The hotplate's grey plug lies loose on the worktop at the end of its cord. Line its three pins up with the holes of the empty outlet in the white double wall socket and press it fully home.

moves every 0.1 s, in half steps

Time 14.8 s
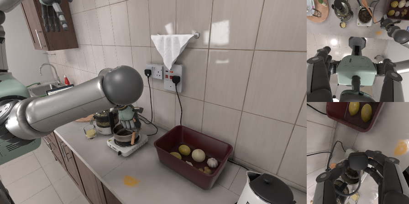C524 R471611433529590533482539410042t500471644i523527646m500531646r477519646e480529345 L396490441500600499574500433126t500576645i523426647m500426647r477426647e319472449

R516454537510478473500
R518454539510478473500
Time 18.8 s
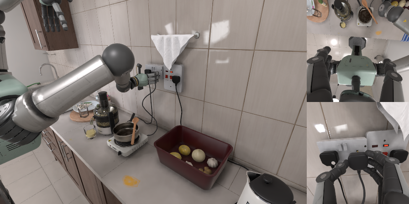C524 R496563495567501574574499433042t500471644i523527646m500530646r477519646e472518375 L396490441500600499574500433126t500576645i523426647m500426647r477426647e319472449

hold
R496498502
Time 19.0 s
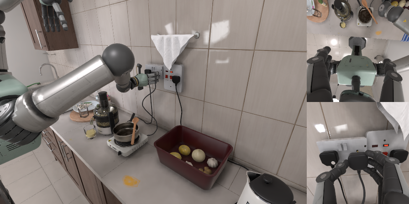C524 R496564495567501574574499433042t500471644i523527646m500530646r477519646e472518375 L396490441500600499574500433126t500576645i523426647m500426647r477426647e319472449

R498498504
R498498504
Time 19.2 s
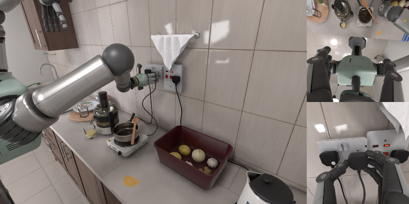C524 R497564496567501574574499433042t500471644i523527646m500530646r477519646e472518375 L396490441500600499574499433126t500576645i523426647m500426647r477426647e319472449

R500498504
R500498504
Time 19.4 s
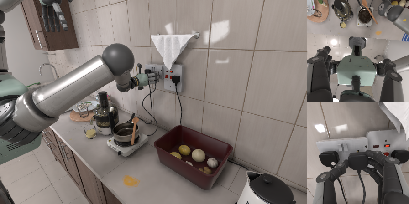C524 R497564496567500574574499433042t500471644i523527646m500530646r477519646e472518376 L396490441500600499574499433126t500576645i523426647m500426647r477426647e319472449

R502498504
R502498504
